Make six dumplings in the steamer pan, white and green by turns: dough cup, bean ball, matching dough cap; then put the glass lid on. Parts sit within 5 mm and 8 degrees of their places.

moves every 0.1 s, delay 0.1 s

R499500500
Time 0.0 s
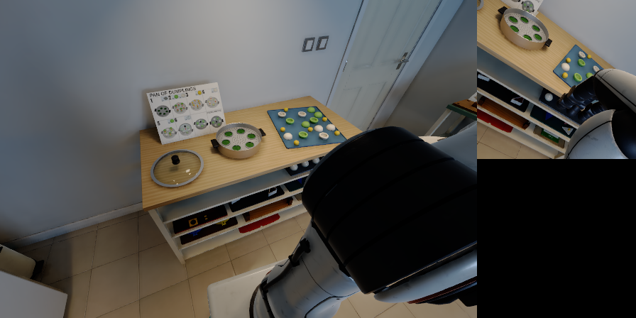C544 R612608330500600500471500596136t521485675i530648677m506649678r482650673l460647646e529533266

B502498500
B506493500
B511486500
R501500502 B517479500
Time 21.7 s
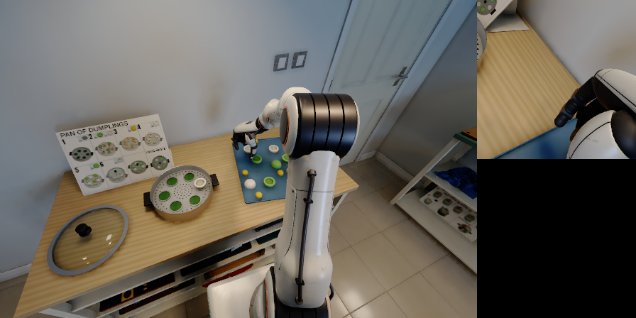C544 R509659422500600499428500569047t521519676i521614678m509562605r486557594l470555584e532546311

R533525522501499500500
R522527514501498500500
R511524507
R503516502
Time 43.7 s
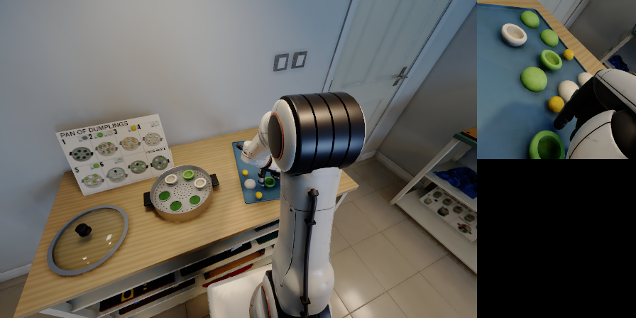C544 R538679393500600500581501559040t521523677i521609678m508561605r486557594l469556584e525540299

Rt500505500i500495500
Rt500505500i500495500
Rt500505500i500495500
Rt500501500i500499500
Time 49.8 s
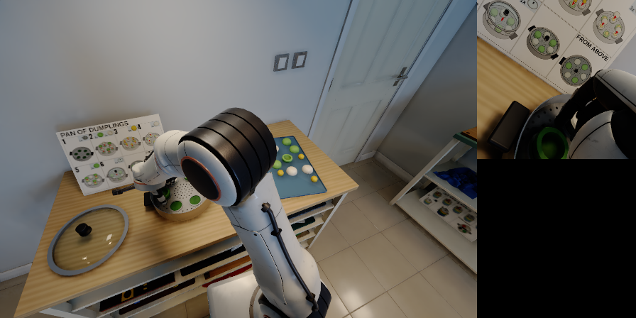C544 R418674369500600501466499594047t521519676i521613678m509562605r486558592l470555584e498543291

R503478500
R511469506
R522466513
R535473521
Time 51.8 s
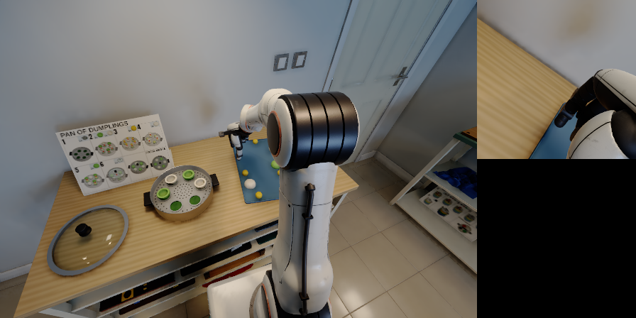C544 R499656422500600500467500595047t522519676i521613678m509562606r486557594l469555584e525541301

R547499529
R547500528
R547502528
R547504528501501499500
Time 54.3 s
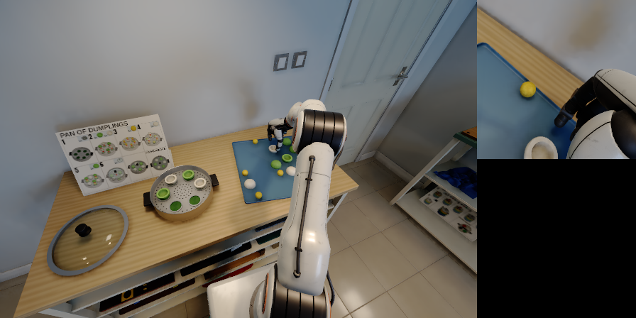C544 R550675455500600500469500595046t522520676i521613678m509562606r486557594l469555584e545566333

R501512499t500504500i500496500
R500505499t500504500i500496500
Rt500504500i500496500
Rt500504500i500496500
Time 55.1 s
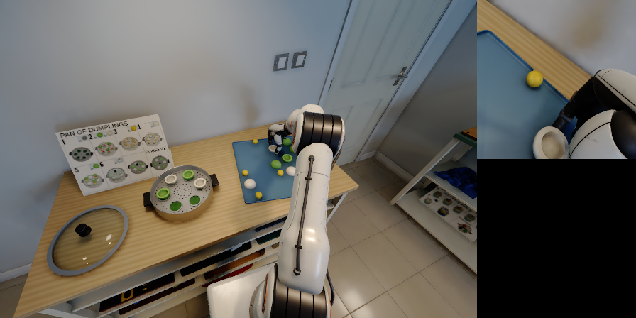C544 R551681454500600500469500595031t521530677i521603678m509562606r486557594l469555584e545568335

R500497499t500503500m500500496r500501496l501501497
R500488499t500506499i500498500m500499495r500500496l501501496
R498476497i500497500m500500495r500500496l500501496
R490464491500497500500m500500496r500501497
R480460483500493500500t500503500i500495499r500501497l500501498
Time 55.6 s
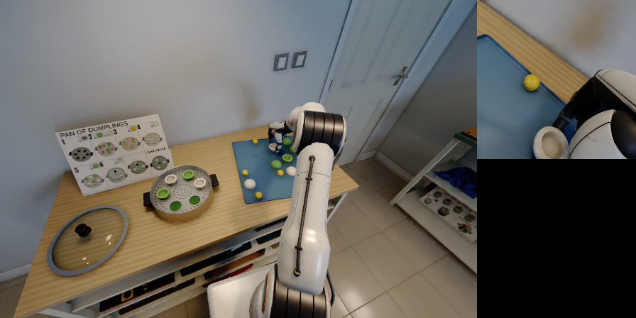C544 R551677454500600500469500595029t521532676i521603678m509562600r486557589l470556580e545566333

R470464475500490500500m500500498r500501498
R462473469499489500500
R458482465499488500500
R457487464499488500500
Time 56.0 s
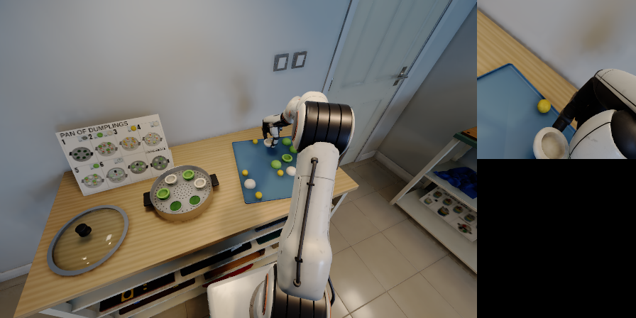C544 R539662445501600501457499590029t521531677i521602678m509562597r486558587l469557578e540555323

R457492464498488501500
R456495463498488501500
R456497463499488501500
R455499463499488501500
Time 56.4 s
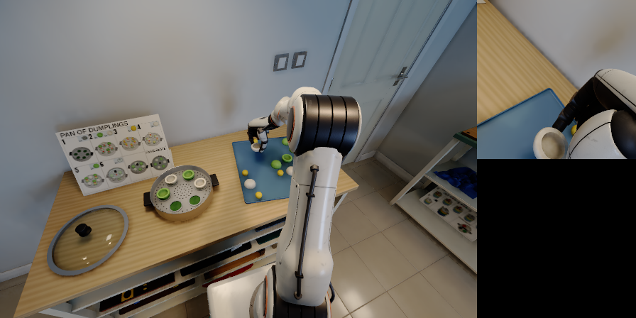C544 R521658429501600501442500581028t521532677i521601678m509562597r486558587l469557578e534547312

R456500463498488501500
R456500463498488501500
R456499463499488501500
R456500463499489501500
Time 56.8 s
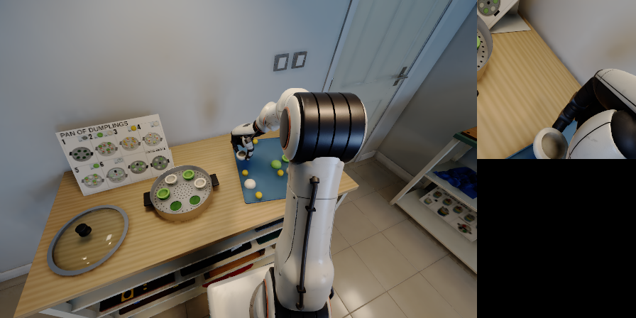C544 R502658414501600501429500570028t521532677i521601678m509562597r486558587l469557578e530542304

R456500463499489501500
R456500462499488501500
R456499462499488501500
R457499464499488501500
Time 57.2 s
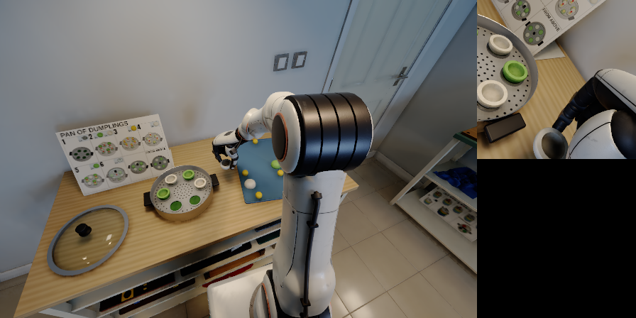C544 R483658398501600501418500557028t521532677i521601678m509562597r486558587l469557578e526539296

R457500464499488501500
R457501463498488501500
R457500463499489501500
R457500464499489501500
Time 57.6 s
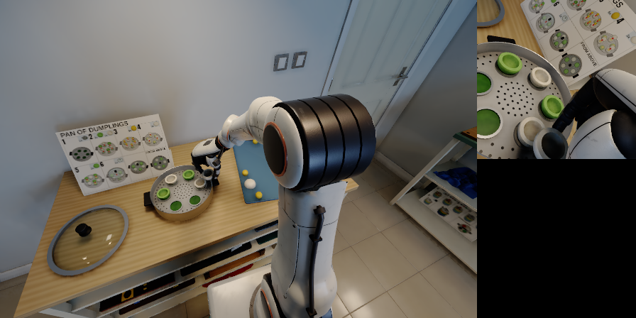C544 R465658383501600501409501541028t521532677i521601678m509562597r486558587l469557578e522537290

R457501464499488501500
R458502464499488501500
R461503466499489502500
R464505469499489502500
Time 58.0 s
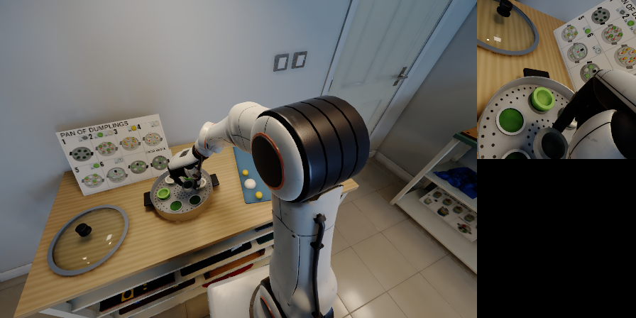C544 R446659367502600501403501525028t521532677i521601678m509562597r486558587l469557578e519537287

R473507476499491501500
R482508484499494501500
R492506492
hold
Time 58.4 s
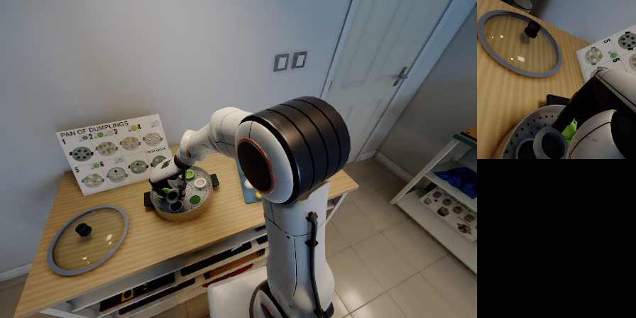C544 R434662357501600500401501512028t521532677i521601678m509562597r486558587l469557578e515537288

R501499500
R501499500500500501500
hold
hold
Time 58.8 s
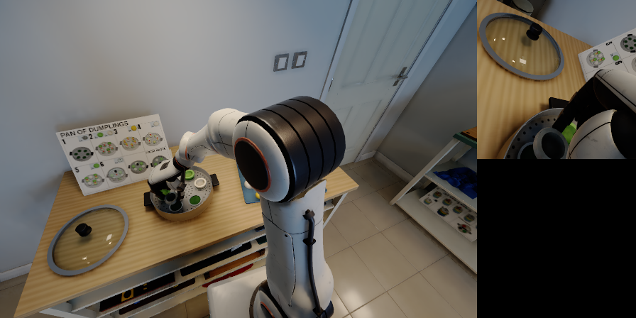C544 R433662357500600500401500512028t521532677i521601678m509562597r486558587l469557578e515538289

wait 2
R502499500
hold
R502499500
hold
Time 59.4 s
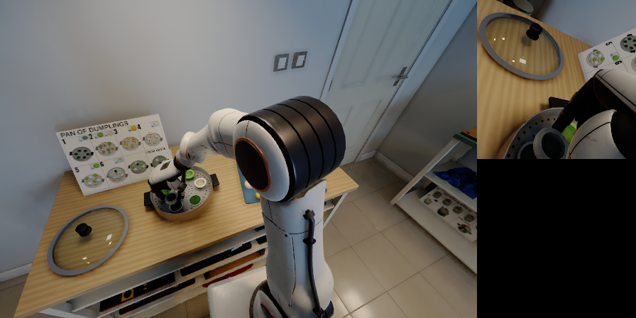C544 R433663357500600500401500512028t521532677i521601678m509562597r486558587l469557578e515538289

hold
hold
R503510500
R504520500
R503523500
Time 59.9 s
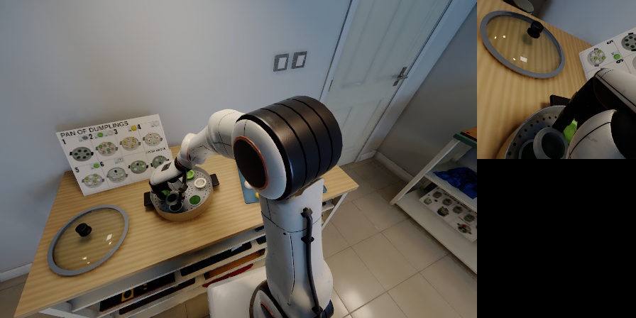C544 R434666357500600500401500512028t521532677i521601678m509562597r486558587l469557578e514538290

R502517500t500504499i501497500
R502512500
R501507499
R501503499
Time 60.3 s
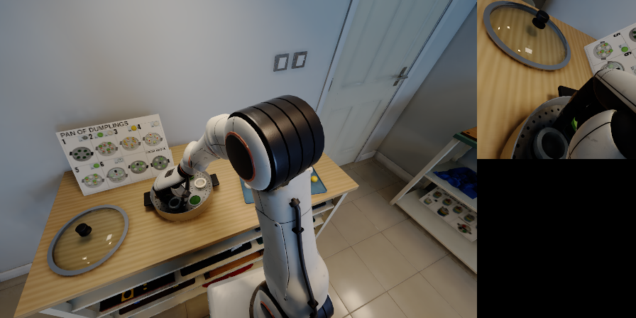C544 R434673357500600500401500512027t521533676i522601678m509562597r486558587l469557578e511540294

hold
hold
Rt500502500
Rt500501500i500499500
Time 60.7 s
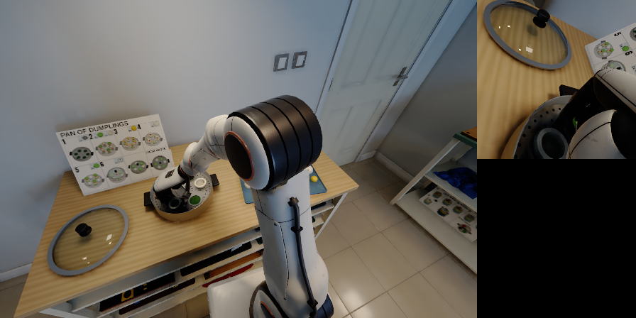C544 R434674357500600500401500512027t521533676i522601678m509562597r486558587l469557578e511540294

Rt500499500i500501500
Rt500499500i500502500
Rt500498500i500502500
Rt500497500i500503500
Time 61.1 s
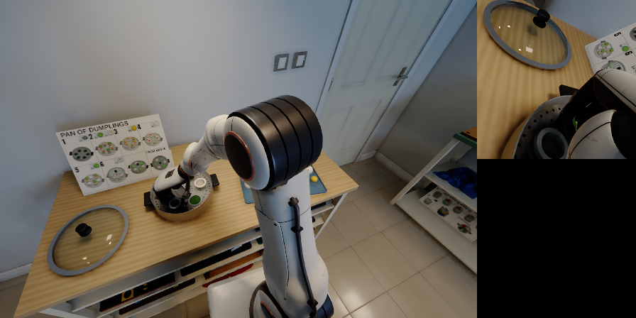C544 R434674357500600500401500512029t521532676i522603678m509562597r486558587l469557578e511540294

Rt500494500i500505500m500500501r500500501l500500501
Rt500489500i500510500m500500505r500500503l500500502
Rm500500506r500498504l500500502
Rt500494500m500500505r500499504l500500502
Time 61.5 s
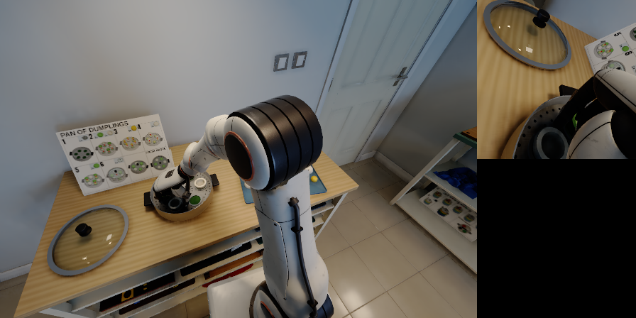C544 R434674357500600500401500512042t521523677i522611678m509562600r486558589l469557580e511540294

Rm499500503r500500503l500500502
Rm499500502r500500503l500500502
R501498499r500500502
R501489499m500500501l501499501
R503478500l501499501
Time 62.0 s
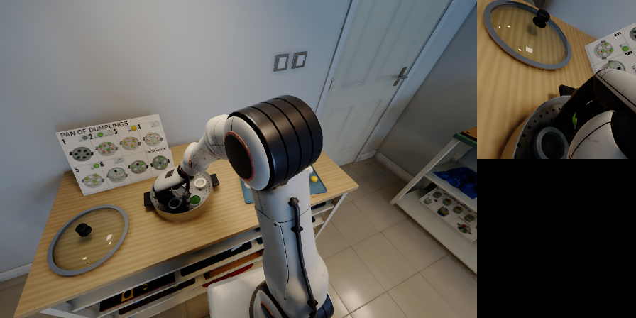C544 R434673357500600500401500512047t521519676i522614678m508562605r486557593l469557582e511540294

R511469505500502500500l501499501
R521466512500505500500l501499501
R534474519500510500500
R543484524499515500500
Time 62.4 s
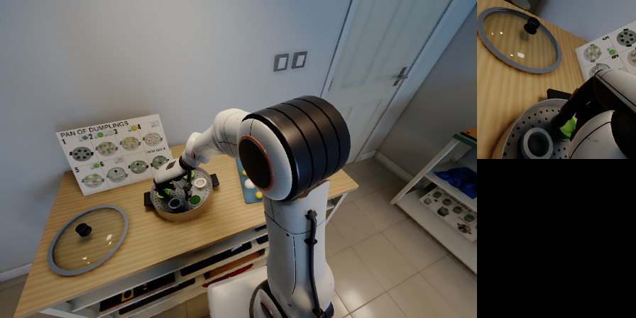C544 R438662359500600501401500515047t521519676i522614678m508562605r486557594l470556584e517537288

R548491526499518500500l500500501
R548494527500518499500
R548497527500518498500
R547498527500518499500
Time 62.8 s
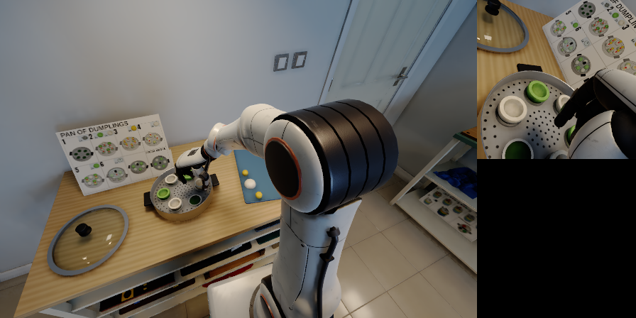C544 R457657370499600500408499539047t521519676i522614678m508562605r486557594l470556585e523535283

R548499527500519499500
R548499527500519498500
R547500527501518498500
R548500527501518499500
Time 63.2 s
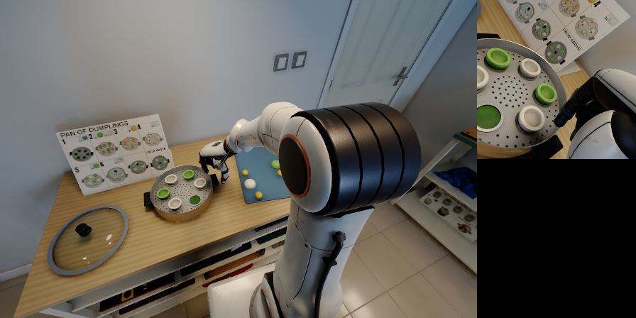C544 R477656382499600499422500562047t521519676i522614678m508562605r486557594l470556585e526535282

R549500527500519499500
R548500527500519498500
R548500528501518498500
R548500528501518498500
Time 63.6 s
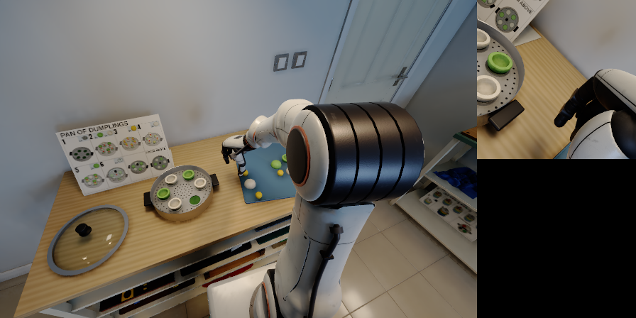C544 R497656394499600499442500581047t521519676i522614678m508562605r486557594l470556585e528535284

R547500527501519499500
R548500527501519498500
R549500527501519498500
R548501527501518499500
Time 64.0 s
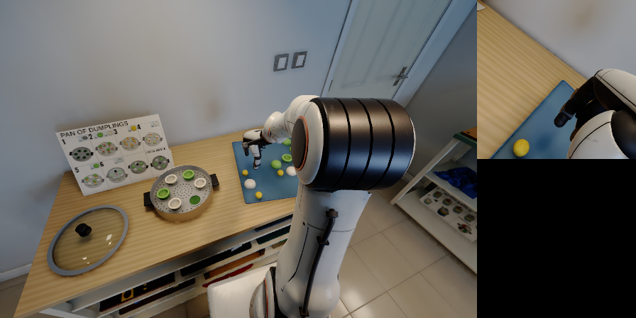C544 R518656406499600500466500594047t521519676i522614678m508562605r486557594l470556585e531537289

R547501527501518499500
R548502527500519498500
R548504527501519498500
R548507527501519498500
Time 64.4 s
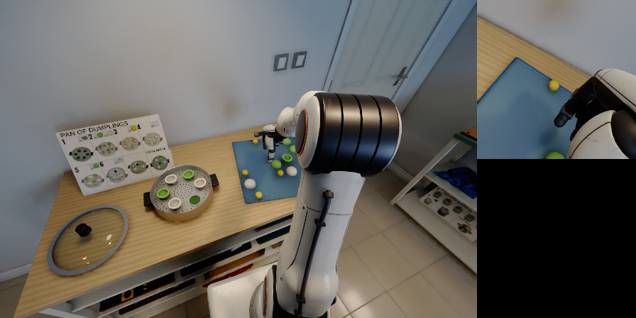C544 R538657418499600499493501600047t521519676i522614678m508562605r486557594l470556585e534539298

R546511526501518498500
R544515525501518498500
R538521521501518498500
R531526517501518498500
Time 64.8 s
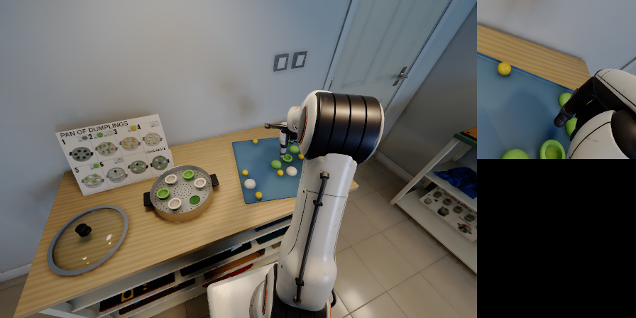C544 R557661430499600499520501598047t521519676i522614678m508562605r486557594l470556585e538545309

R520526511501515498500
R510520505502510498500
R503511501502506498500
hold
